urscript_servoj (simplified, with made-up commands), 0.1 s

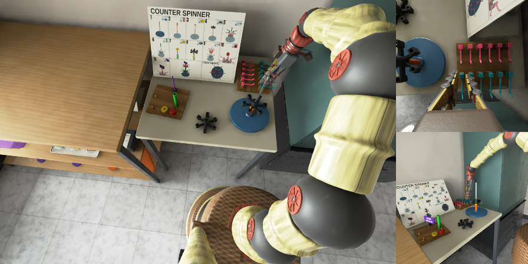R joints 2 16 33 71 14 63 -105, 665 39 87, -2 21 -98, 99 11 0, 20. Torso joints 5. Base. Camera 36 206 734, 41 10 -91, 24 -97 0
servoj([0.0333, 0.2736, 0.5751, 1.2330, 0.2415, 1.0973, -1.8275])
rq_move(217)
set_torso([0.005])
set_base([0.000, 0.000, 0.0000])

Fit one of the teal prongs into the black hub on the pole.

servoj([0.0344, 0.2776, 0.5807, 1.2351, 0.2429, 1.0867, -1.8314])
